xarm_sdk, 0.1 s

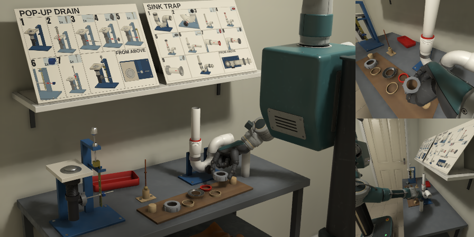R 517 -172 56, -20 55 -81, 94 33 -1, 31, tips 15 15 125, 15 77 126, 6 45 63, -10 42 56, -22 42 51. Base. Camera -657 998 757, 74 -61 -29, -64 -77 0
arm.set_servo_cartesian([517.0, -172.0, 55.5, -179.5, -35.6, 108.8])
arm.set_gripper_position(274)
arm.move_thumb(14.9, 15.0, 124.5)
arm.move_index(15.1, 77.1, 125.5)
arm.move_middle(6.2, 44.7, 62.5)
arm.move_ring(-9.7, 42.1, 56.3)
arm.move_little(-21.9, 41.9, 50.9)
base.move(0.0, 0.0, 0.0)

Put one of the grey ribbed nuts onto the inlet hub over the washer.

arm.set_servo_cartesian([508.1, -170.3, 95.3, -179.4, -35.7, 100.7])
arm.set_gripper_position(137)
arm.move_thumb(15.9, 24.9, 123.5)
arm.move_index(16.1, 66.2, 124.4)
arm.move_middle(6.2, 44.8, 62.4)
arm.move_ring(-10.2, 42.6, 55.8)
arm.move_little(-21.4, 41.3, 50.9)
